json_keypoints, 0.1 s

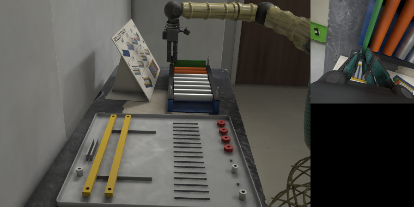R 615 -630 855, 0 0 -100, 7 100 0, 12. Base. Camera 720 989 1335, -1 -91 -41, -100 1 1
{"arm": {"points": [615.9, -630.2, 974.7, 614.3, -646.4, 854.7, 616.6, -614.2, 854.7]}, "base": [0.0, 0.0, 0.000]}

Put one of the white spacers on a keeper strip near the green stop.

{"arm": {"points": [616.3, -630.4, 965.7, 615.2, -640.1, 845.7, 616.6, -620.2, 845.7]}, "base": [0.1, 0.0, 0.000]}
